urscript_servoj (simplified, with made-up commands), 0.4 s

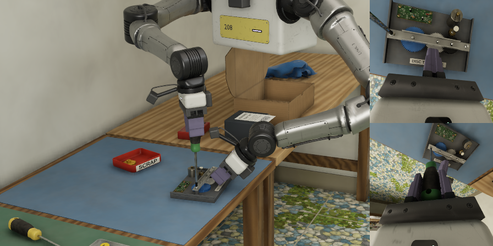R joints 84 -14 -99 65 -90 80 -72, 480 198 195, -3 2 -100, -49 -87 0, 32. L joints 22 58 -62 114 -121 30 -17, 399 195 34, 34 -63 -70, -88 -47 0, 0. Torso joints 386. Base. Camera 1454 1329 707, -61 -73 -31, -76 65 -5
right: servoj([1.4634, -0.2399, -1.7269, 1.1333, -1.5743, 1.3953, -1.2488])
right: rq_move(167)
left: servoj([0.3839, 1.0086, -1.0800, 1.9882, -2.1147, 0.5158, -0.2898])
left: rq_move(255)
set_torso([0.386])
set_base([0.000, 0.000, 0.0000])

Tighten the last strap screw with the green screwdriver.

right: servoj([1.4634, -0.2255, -1.7300, 1.1667, -1.6025, 1.3684, -0.3057])
right: rq_move(255)
left: servoj([0.3788, 1.0025, -1.0840, 1.9819, -2.1222, 0.5188, -0.2877])
left: rq_move(254)
set_base([0.000, 0.000, 0.0001])
